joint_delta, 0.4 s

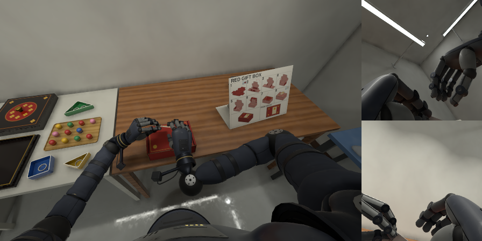R joints 50 27 -106 123 131 99 -65, 452 -16 1010, 79 26 -56, 61 -20 76, 30, tips 15 24 124, 21 69 125, 4 70 125, -13 69 122, -27 72 110. L joints 15 23 -29 78 -29 66 62, 484 33 992, 24 -95 -19, 3 21 -98, 0, tips 12 -43 124, 21 -50 125, 4 -52 126, -12 -49 122, -28 -49 109. Torso joints 782. Base. Head -9 52. Camera 125 -11 1486, 61 -9 -78, -15 -99 0

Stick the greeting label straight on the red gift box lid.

R501492510464510476517493t500504500i500498499m500498499r500498500l500498500 Lt504495498i500503499m501503498r500500500l500500500 B500500500 E501500
